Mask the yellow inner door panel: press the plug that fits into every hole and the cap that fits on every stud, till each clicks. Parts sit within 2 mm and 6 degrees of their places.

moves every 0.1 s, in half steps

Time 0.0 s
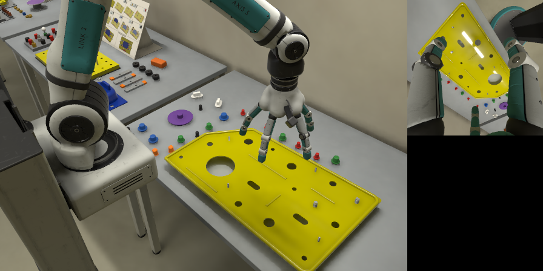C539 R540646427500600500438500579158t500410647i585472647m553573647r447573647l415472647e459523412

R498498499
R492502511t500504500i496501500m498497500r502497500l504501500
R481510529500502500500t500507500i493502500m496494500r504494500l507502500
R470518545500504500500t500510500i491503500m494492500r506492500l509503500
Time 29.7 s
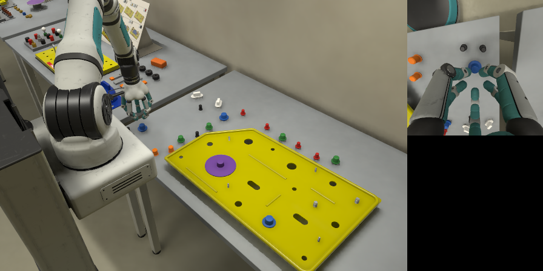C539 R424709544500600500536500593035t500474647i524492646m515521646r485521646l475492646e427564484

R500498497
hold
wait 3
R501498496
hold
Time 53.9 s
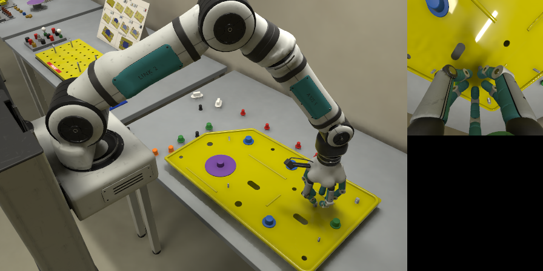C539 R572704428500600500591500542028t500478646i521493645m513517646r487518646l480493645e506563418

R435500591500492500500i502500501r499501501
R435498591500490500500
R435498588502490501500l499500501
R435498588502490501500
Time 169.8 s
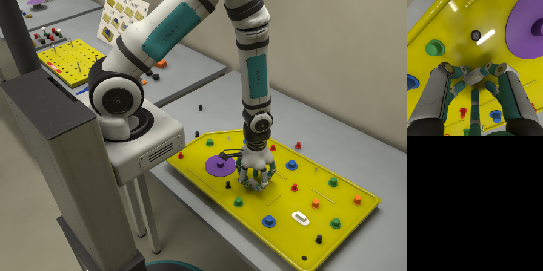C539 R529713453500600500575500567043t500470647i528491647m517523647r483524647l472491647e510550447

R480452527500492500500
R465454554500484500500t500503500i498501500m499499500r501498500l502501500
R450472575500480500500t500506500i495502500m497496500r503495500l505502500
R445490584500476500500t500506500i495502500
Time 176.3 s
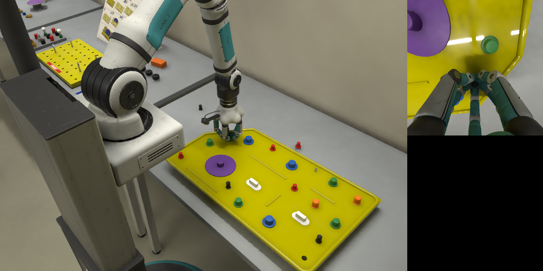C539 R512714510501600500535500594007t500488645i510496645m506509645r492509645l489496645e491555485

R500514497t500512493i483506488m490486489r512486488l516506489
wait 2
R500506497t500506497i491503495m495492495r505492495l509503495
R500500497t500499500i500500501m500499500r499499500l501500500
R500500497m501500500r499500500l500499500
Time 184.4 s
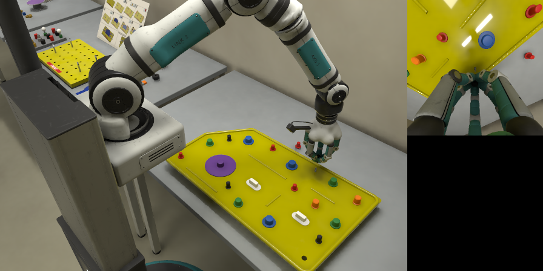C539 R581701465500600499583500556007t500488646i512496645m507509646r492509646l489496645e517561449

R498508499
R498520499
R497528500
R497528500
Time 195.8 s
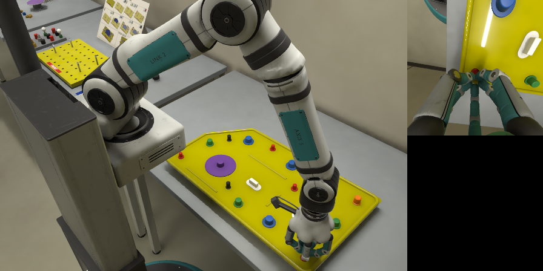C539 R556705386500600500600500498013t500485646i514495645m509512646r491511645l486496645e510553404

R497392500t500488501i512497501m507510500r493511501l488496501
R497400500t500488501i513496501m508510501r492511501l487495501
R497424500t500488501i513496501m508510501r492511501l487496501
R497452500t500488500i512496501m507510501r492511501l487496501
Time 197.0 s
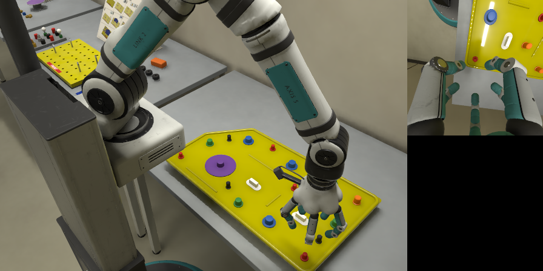C539 R556681386500600500600500498070t500457647i541487647m525535647r475535647l459487646e497538409

hold
hold
hold
hold
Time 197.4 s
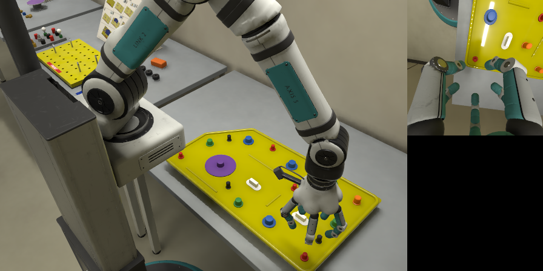C539 R556681386500600500600500498070t500457647i541487647m525535647r475535647l459487646e497538409

done
